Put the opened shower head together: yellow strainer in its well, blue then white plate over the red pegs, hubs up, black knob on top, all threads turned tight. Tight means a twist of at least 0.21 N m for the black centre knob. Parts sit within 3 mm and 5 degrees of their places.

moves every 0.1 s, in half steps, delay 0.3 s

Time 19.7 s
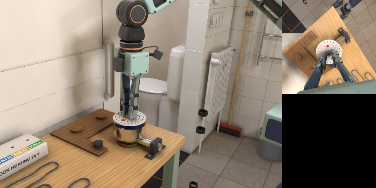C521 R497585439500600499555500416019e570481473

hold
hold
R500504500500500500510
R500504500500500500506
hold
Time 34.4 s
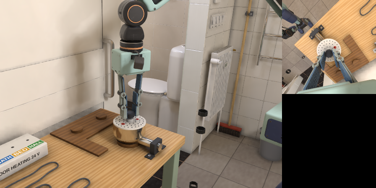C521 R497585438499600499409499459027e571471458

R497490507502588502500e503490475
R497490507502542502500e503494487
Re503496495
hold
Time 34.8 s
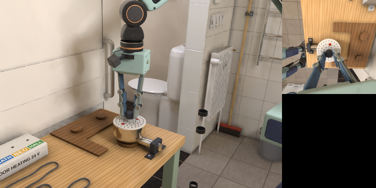C521 R497585438499600499407500538027e571468451

hold
R497490507502500502510
hold
R497492505
hold
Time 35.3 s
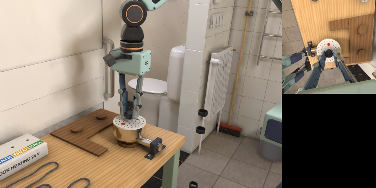C521 R497585438499600499412500547027e571468450

R500500498500474498500
R502500498500430498500
R500502500500398500500
R500502500500390500500
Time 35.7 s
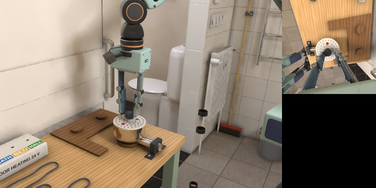C521 R497584439499600500412499548037e571468449

R500502500502388500500e499514537
R500502500502390500500
R502502500500388498500
R500500500500388498500
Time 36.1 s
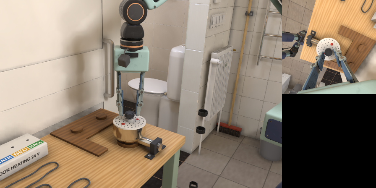C521 R497584439499600499401499484037e571469454

R500500500500390500500e499520537
R500502500500388500500
R502502500500388500500
R500500498500388500500e497526535
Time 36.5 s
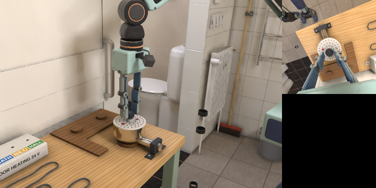C521 R497584439499600500445499416037e571473462

R502502498502388498500
R500502500502390500500
R500502500500388500500e497530535
R502500500500388500500
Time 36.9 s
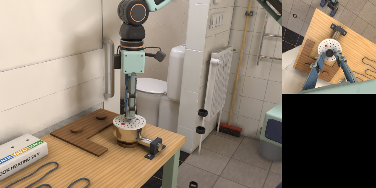C521 R497584439499600499527500404037e571478470

R500502500500388500500
R500502498500390498500e493536528
R500500498500388498500
R500500500500390500500e495534526
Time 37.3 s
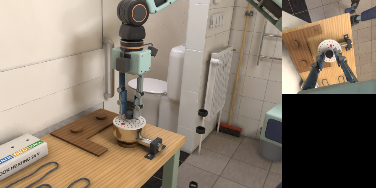C521 R497584439499600499589501455037e570484477

R502500498500388500500
R502502498500386500500
R500502500500414500500e497526515
R500502500500458500500
